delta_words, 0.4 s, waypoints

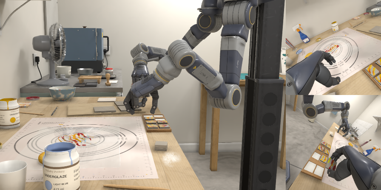R 12 238 1395, 6 98 -20, 0 -20 -98, 33, tips 15 23 124, 24 71 125, 7 71 125, -10 43 56, -22 42 51. L 0 232 1047, -1 95 33, 100 3 -4, 50, tips 15 -14 125, 24 -79 126, 6 -79 126, -10 -40 66, -22 -39 60. Base. Camera 1206, 0 17 99, 100 0 0

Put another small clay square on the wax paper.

R right 11 down 43 near 7 tipaway 11 ccw 3 tipleft 4 close 15t502514497i499494499m500494498r500499500l501500500 L right 46 down 31 near 50 tipnear 15 cw 7 tipleft 1 open 1t500500500i500500500m500500500l500500500 B500500500
